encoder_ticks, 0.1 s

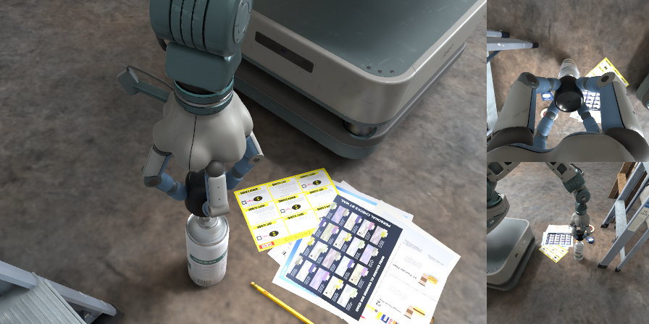R joints 4 -25 53 96 0 31 -128, 608 134 264, 0 0 -100, -86 52 0, 45, tips 0 -31 156, 33 0 157, 0 34 157, -32 0 157. Torso joints 112. Camera 847 368 741, -50 -37 -79, -65 75 7
2096,1762,2652,3142,2049,2397,591,45,0,-31,156,33,0,157,0,34,157,-32,0,157,112

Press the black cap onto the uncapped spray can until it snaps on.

2096,1762,2652,3141,2047,2397,591,31,0,-3,142,-11,1,130,0,-11,129,11,1,130,112
